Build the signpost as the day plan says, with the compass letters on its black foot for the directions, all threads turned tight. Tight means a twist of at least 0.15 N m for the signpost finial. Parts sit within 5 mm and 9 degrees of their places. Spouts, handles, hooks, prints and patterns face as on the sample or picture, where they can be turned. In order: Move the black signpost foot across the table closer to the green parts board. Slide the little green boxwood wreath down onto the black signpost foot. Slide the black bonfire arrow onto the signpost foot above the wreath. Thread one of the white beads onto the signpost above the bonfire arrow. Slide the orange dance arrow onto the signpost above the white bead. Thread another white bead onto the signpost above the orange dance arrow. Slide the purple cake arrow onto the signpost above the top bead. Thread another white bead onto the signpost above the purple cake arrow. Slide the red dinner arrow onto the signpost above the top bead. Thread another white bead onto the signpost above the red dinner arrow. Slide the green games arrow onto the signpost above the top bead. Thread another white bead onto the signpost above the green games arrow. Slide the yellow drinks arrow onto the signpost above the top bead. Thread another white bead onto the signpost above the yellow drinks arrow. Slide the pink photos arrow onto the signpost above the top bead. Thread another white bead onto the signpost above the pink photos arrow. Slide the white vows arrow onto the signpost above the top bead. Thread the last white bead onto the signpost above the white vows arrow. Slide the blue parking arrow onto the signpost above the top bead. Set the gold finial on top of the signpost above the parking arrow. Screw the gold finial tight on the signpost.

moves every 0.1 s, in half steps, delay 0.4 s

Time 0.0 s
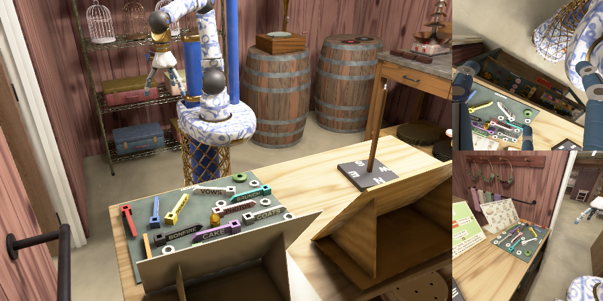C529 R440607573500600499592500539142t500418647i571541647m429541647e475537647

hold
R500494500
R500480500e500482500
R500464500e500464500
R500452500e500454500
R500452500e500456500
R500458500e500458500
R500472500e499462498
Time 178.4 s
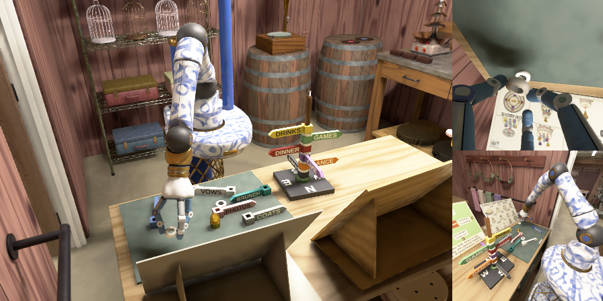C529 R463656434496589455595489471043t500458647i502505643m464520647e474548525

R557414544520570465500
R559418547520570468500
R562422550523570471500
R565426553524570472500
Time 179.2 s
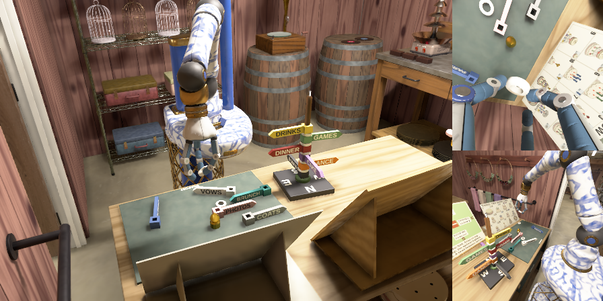C529 R485620453510597478517477404043t500458647i502505643m464520647e486535544

R574444561530572483500
R575448563533572486500
R578452563534572488500
R579456564535572489500
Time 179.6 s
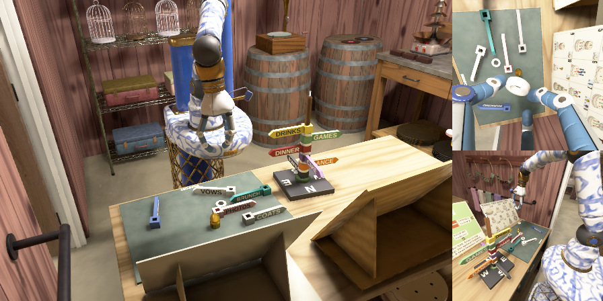C529 R500607466516598490465496406043t500458647i502505643m464520647e489532552

R580458566536572494500
R582462568537570495500
R584466568537570498500
R584472568538570499500
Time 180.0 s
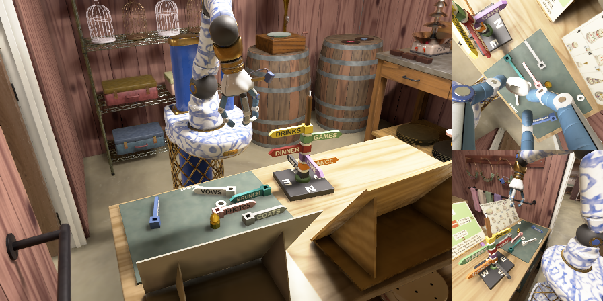C529 R515597479523597503425519437043t500458647i502505643m464520647e491530558

R583476569540570501500
R583480569541568503500
R584484571542568507500
R583490569543564508500
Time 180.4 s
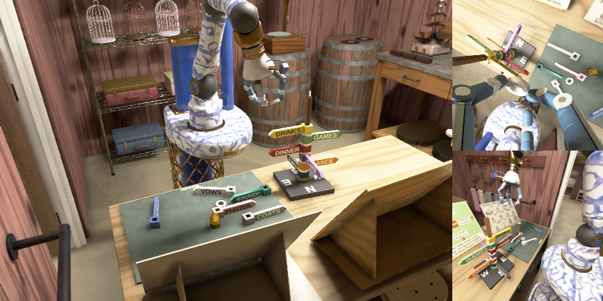C529 R532590494529595515406531488043t500458647i502505643m464520647e492529562

R579494564542562510500
R563498552533550509500
R543500537524534507500
R522500521514518501500
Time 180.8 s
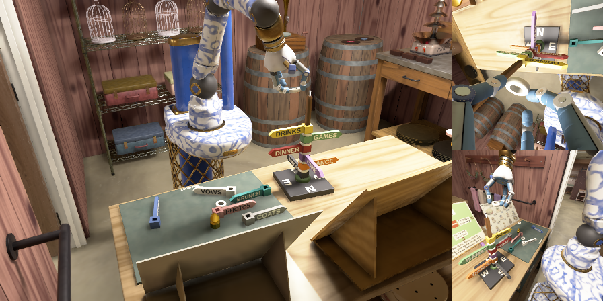C529 R550587509535590527412521541043t500458647i502505643m464520647e495528566

R508500506
hold
R499500498500500500500
R500502500
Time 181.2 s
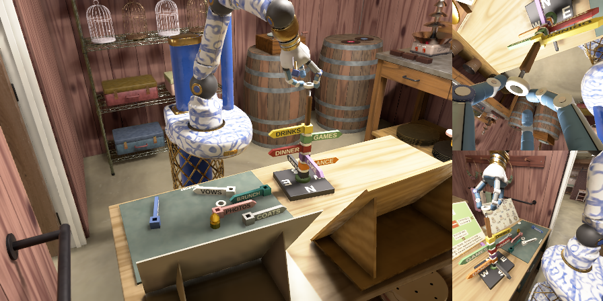C529 R560586518538586534425507566043t500458647i502505643m464520647e496528567

R502520499
R502536499e511504501
R502538499
R500532500
R500526500
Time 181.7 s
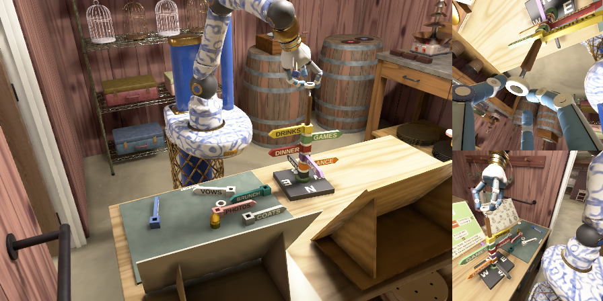C529 R560587518539586534426507566043t500458647i502505643m464520647e497529567

R500526500
R500530500
R499538498
R499556498
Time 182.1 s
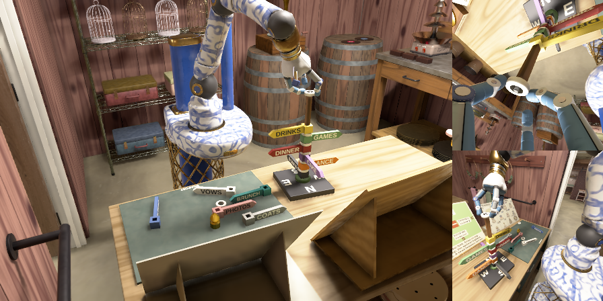C529 R560594518539586534426507566043t500458647i502505643m464520647e498529567

R500576500
R498576501
R498564501
R498544501
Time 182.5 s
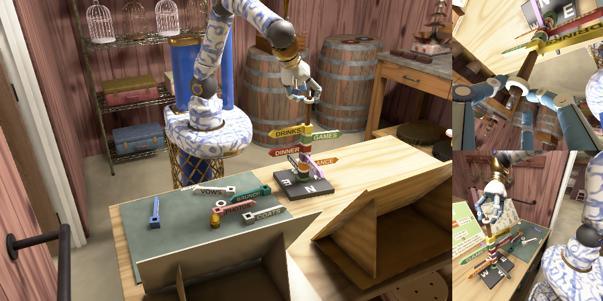C529 R560601517539586534426507566043t500458647i502505643m464520647e500530566

R500528500
R500514500
hold
R500500500
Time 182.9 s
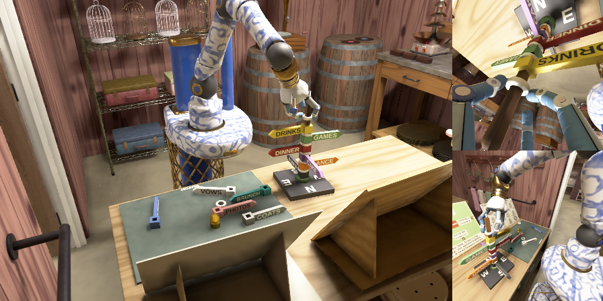C529 R560616518538586535426507566043t500458647i502505643m464520647e504532563

hold
hold
hold
Rt500491501i502501500m502499500
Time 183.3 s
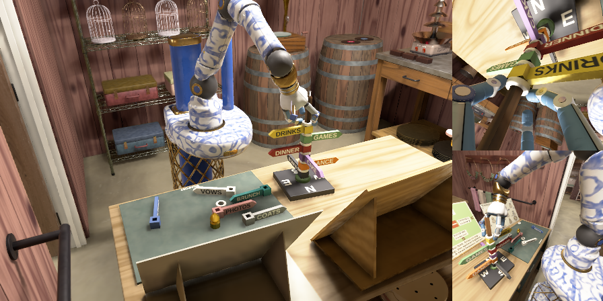C529 R560619518539586534426507566043t500458647i502505643m464520647e504532563

hold
Rt500491501i502502500
Rt500493499i502502500
Ri503501500
Rt500498499i504499500
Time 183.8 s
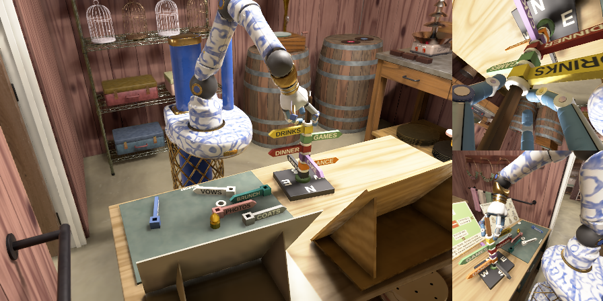C529 R560619518539586534426507567048t500452648i503506643m465520647e504532563

Ri504499500
Ri504499501
Ri504499501
Ri505498500
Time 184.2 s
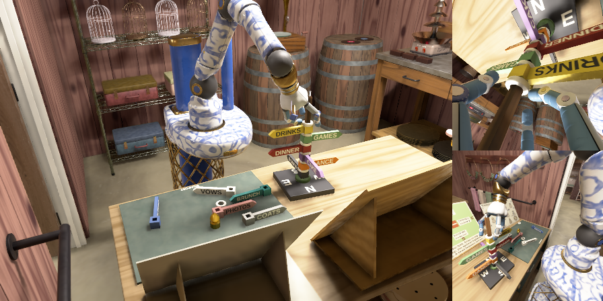C529 R560619518539586534426507567053t500445647i506507643m466519647e504532563

hold
Ri505498500
Ri509500502
R492490491i517504504
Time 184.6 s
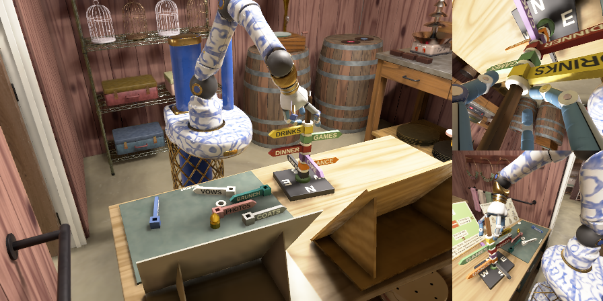C529 R560619518539586534426507566054t500445647i509507644m466519647e504532563

R482476476i518505504
R468464461498492501500i515509503
R456462450498478501500i514511502
R447478445497458503500i503505501
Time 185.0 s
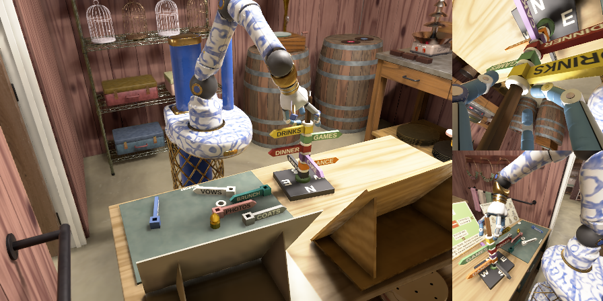C529 R560618517539586534426507567059t500445647i517507645m466519647e504532563

R440502446495438504500i495499500
R439524452494426505500i492495499
R437538456494422505500i493496499
R438544460494422502500e526538456
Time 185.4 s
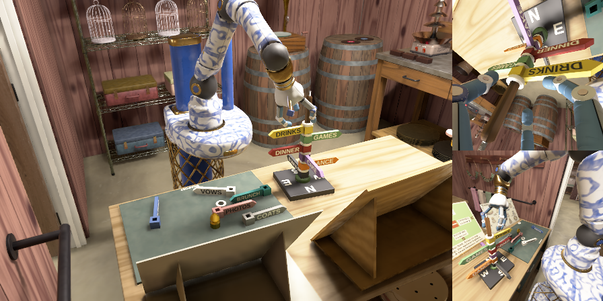C529 R553612509534586537419507558071t500445647i532518648m466519647e504533560

R441548463493424501500
R444550463493424501500
R444552463492422499500
R444556466492422499500
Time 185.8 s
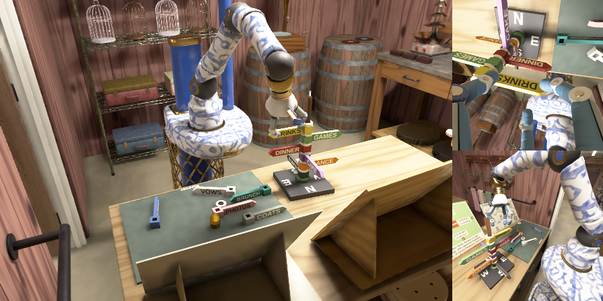C529 R538618498507589545400507503065t500445647i524514647m466519647e510543545

R443556469490422498500
R446556469492422496500
R446558469493424495500
R447560471493424495500
